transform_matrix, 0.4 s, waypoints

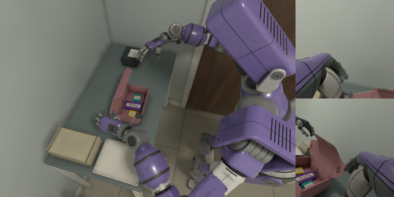R 583 -222 917, 14 42 -90, 72 58 38, 83, tips 15 -3 125, 21 94 126, 4 96 125, -12 94 121. L 606 185 931, 53 -60 -60, -84 -45 -30, 31, tips 15 -24 124, 21 -70 126, 4 -70 125, -13 -70 121. Base. Camera 269 489 1670, 23 -51 -83, -91 -41 -1
right matrix: -0.676 0.724 0.136 0.583 0.702 0.577 0.417 -0.222 0.223 0.377 -0.899 0.917; gripper: 0.083; thumb: 0.015 -0.003 0.125; index: 0.021 0.094 0.126; middle: 0.004 0.096 0.125; ring: -0.012 0.094 0.121
left matrix: 0.089 -0.843 0.531 0.606 -0.663 -0.448 -0.600 0.185 0.743 -0.298 -0.599 0.931; gripper: 0.031; thumb: 0.015 -0.024 0.124; index: 0.021 -0.070 0.126; middle: 0.004 -0.070 0.125; ring: -0.013 -0.070 0.121
base: 0.000 0.000 0.000

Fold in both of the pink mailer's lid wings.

right matrix: -0.569 0.811 0.135 0.606 0.737 0.431 0.520 -0.208 0.364 0.396 -0.843 0.920; gripper: 0.070; thumb: 0.015 0.002 0.125; index: 0.021 0.088 0.126; middle: 0.004 0.087 0.125; ring: -0.012 0.088 0.121
left matrix: 0.089 -0.843 0.531 0.606 -0.663 -0.448 -0.600 0.185 0.744 -0.299 -0.598 0.931; index: 0.021 -0.070 0.125; ring: -0.013 -0.071 0.121
